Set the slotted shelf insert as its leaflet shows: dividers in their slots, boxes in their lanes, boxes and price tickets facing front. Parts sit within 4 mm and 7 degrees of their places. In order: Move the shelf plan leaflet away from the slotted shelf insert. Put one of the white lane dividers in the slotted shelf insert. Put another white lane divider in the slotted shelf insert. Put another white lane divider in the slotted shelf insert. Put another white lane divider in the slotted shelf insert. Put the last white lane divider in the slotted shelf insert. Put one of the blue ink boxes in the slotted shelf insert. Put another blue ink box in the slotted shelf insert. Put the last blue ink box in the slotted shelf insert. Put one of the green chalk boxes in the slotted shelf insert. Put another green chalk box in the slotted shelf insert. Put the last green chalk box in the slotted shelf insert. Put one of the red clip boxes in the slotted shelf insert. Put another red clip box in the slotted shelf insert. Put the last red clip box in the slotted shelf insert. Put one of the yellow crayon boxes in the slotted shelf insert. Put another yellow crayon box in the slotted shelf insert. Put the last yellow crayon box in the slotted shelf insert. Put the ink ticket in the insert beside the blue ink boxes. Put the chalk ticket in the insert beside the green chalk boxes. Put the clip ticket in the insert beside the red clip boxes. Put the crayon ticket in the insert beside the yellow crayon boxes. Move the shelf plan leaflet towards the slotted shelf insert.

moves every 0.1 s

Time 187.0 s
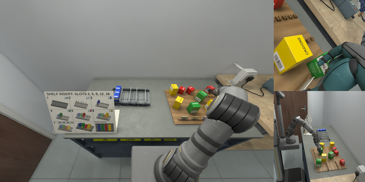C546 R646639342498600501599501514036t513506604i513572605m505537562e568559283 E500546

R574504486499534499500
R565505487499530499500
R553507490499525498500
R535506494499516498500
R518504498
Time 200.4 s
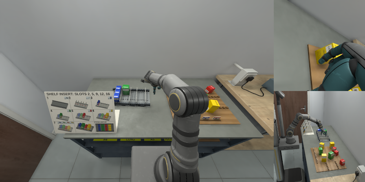C546 R547637379510599490570500571044t513501604i513578605m505537562e542559293 E500546

R573501475496523497500
R573501475496523497500
R572501475496523497500
R573501474497523498500
R572502475497523498500
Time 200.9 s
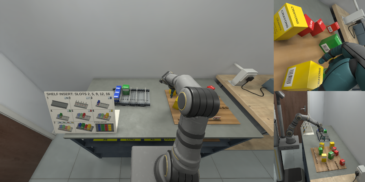C546 R577637368508598482590500545044t513501604i513578605m505537562e547558291 E500546

R572503475497522498500e521506505
R571504476496522499500
R568505476496521499500
R558507480497518499500
R545508484498513499500
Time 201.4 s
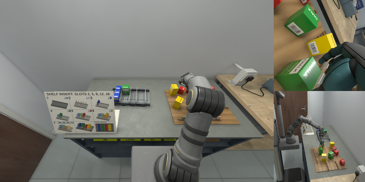C546 R609640356502597475599500510044t513501604i513578605m505537562e557562295 E500546

R526506490499508499500
R511503496
hold
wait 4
R499499500
hold
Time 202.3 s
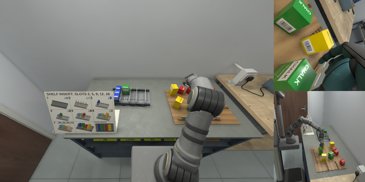C546 R614641355502597474600500506044t513501604i513578605m505537562e559564296 E500546

hold
hold
R501504500
R502509499
R502514499
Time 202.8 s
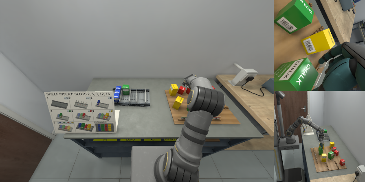C546 R614643355502597474600500506044t513501604i513578605m505537562e559564297 E500546

R501516500500501500500
R500516500
R500514500
hold
R500504500
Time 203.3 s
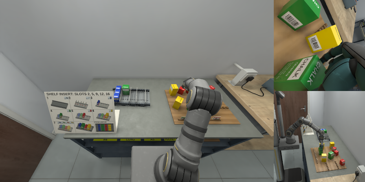C546 R614648354501597474600500505044t513501604i513578605m505537562e560566299 E500546

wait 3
Rt500505500i500494500
hold
Rt500505500i500494500
Rt500504500i500499500
Rt500505500i500494500
Rt500511500i500487500m500500497
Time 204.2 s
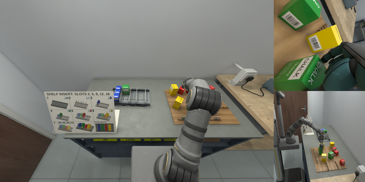C546 R614649354501597474600500505037t513505604i513573605m505537562e560566299 E500546

Rt501516499i501482498
hold
Rt501518499i501483498m500500497
hold
Rm500500497
hold
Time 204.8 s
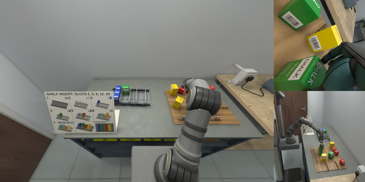C546 R614649354501597474600500505035t512506605i512570605m505537558e560566299 E500546

Rm500500497
hold
R500491500
R500476500m500501498
R498457501500498500500
R495441502500496500500
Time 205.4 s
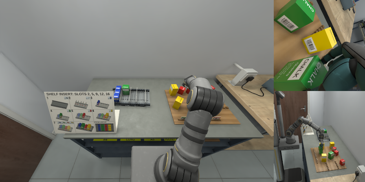C546 R614641354502597474600500505036t513506605i512570605m505538553e559564296 E500546

R483436505500489500500
R466441508499479500500
R452453511499471501500
R445464513499466501500
R443473513500464500500
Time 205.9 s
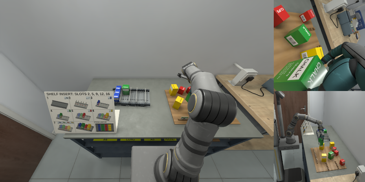C546 R599617358510597476593500538036t513506605i512570605m505538553e551554283 E500546

R442479513500464500500
R442484513500464500500
R443487513500464501500
R443489513500464501500
R443491513500464501500
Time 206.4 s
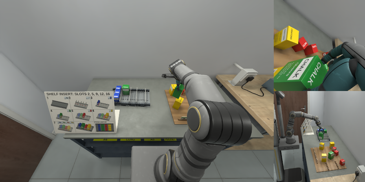C546 R573610364521597485557500582036t513506605i512570605m505538553e545550271 E500546

R443493513500464501500
R443495513500464501500
R444497513500464501500t499518498i502483498
R443498513500464501500
R444499513500464501500
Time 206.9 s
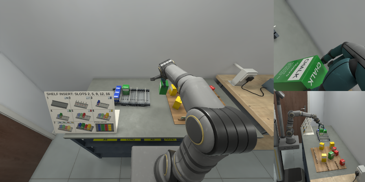C546 R547608371526597499504501600036t512506605i513570605m505538553e543549268 E500546

R444501513500463501500
R444503514500463501500
R444505514500464501500
R444506514500464501500t502518498
R445508513500464501500
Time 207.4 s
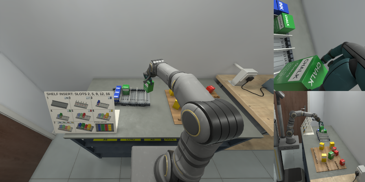C546 R521609377523597513449501586036t511506604i513570605m505538553e543550274 E500546

R445510513500463501500e509512534
R445513514500463501500
R445516514500464501500
R445520514500464502500
R446527514500465502500
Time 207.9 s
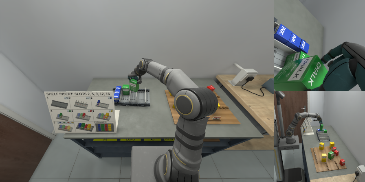C546 R495615383512597523410501544036t512506604i513570605m505538553e545558292 E500546

R449535513500466501500
R458540511500472501500
R472542508500480501500
R485533504500489501500
R495519501
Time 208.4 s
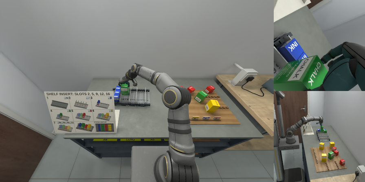C546 R478632387502597525400500506036t512506604i513570605m505538553e542574309 E500546

hold
hold
hold
Rt502517499
hold
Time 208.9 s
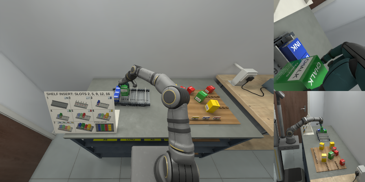C546 R477634387501597525400500505036t512506604i513570605m505538553e542575310 E500546

R502499500
hold
hold
hold
R501504503501501500500
R501510507
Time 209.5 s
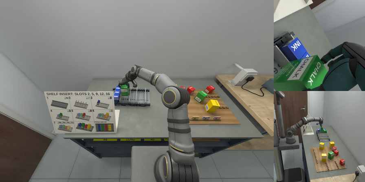C546 R477634387501597525400500505036t513506604i513570605m505538553e542575310 E500546

R500516508
R500519506
R501520504
R502519504
R501516503
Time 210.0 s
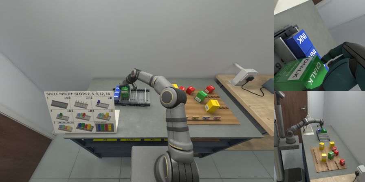C546 R477643390502597526400500506036t513506604i513570605m505538553e542580313 E500546

R501513502
R501511501
R501510500
R501506500
hold
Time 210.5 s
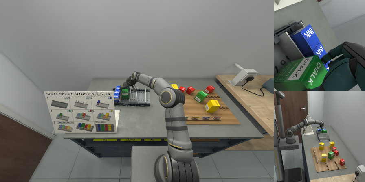C546 R477648391502597526400500506036t513506604i513570605m505538553e542582315 E500546

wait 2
Rt500509500i500492500
Rt499500500i500499500
Rt500499500i500501500
Rt500499500i500501500
Rt500498500i500502500
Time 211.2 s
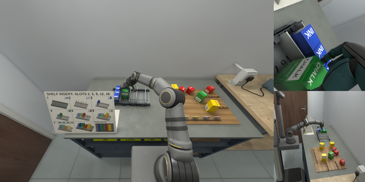C546 R477648391502597526400500506040t512503604i513573605m505538553e542582315 E500546

Rt500498500i500502500
Rt500496500i500506500m500499503
R501500500t500498500i500505500m500500505
Ri500503500m500500505
Rt500501500m500500505
Rm500499504
